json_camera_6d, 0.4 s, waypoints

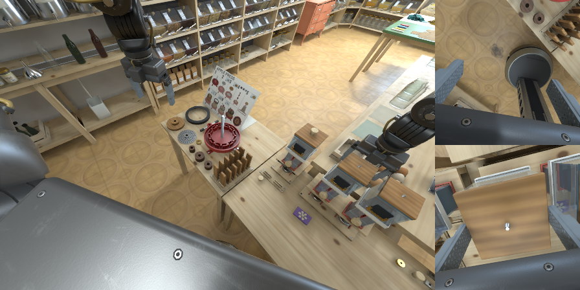R 516 78 581, 2 59 80, 63 62 -47, 99. L -204 -157 524, 0 61 80, 95 26 -20, 110. Base. Camera 831, 0 -60 -80
{"right": {"position": [0.516, 0.078, 0.581], "rotation": [0.777, -0.515, 0.361, 0.629, 0.617, -0.473], "gripper": 0.099}, "left": {"position": [-0.204, -0.157, 0.524], "rotation": [0.326, -0.752, 0.572, 0.945, 0.260, -0.198], "gripper": 0.110}, "base": [0.000, 0.000, 0.000]}

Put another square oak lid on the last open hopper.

{"right": {"position": [0.517, 0.078, 0.582], "rotation": [0.777, -0.514, 0.363, 0.629, 0.619, -0.470], "gripper": 0.110}, "left": {"position": [-0.204, -0.157, 0.524], "rotation": [0.327, -0.752, 0.572, 0.945, 0.260, -0.198], "gripper": 0.110}, "base": [0.000, 0.000, 0.000]}
